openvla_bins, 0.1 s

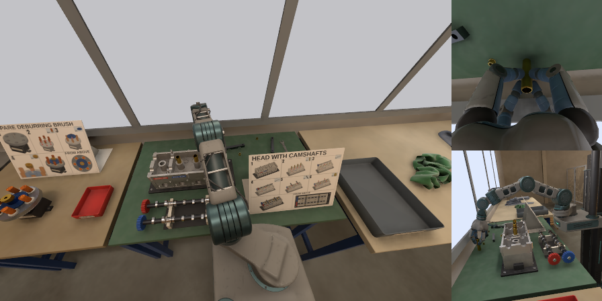R -125 -98 988, 0 38 93, -70 -66 27, 18, tips 0 -19 157, 19 0 158, 0 18 157, -18 0 158. Base. Head -6 49. Camera 744, 0 -66 -75

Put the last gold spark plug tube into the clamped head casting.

128 128 128 128 128 128 4 128 128 128 128 128 128 128 128 128 128 128 128 128 128 128 128 128
